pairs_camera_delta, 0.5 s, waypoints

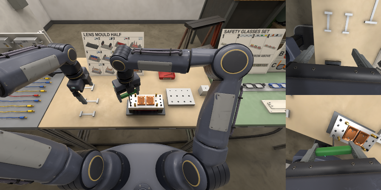R -69 4 573, 0 57 82, 87 -40 28, 83. L -278 -13 580, 0 57 82, 0 -82 57, 106. Base. Head 0 55. Camera 656, 0 -57 -82

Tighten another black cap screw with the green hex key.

R: position x=+1 y=+3 z=+3 rotation rx=+0.0 ry=+13.7 rz=+19.6 grip=-13 | L: position x=+0 y=+0 z=+0 rotation rx=+0.0 ry=-0.1 rz=+0.0
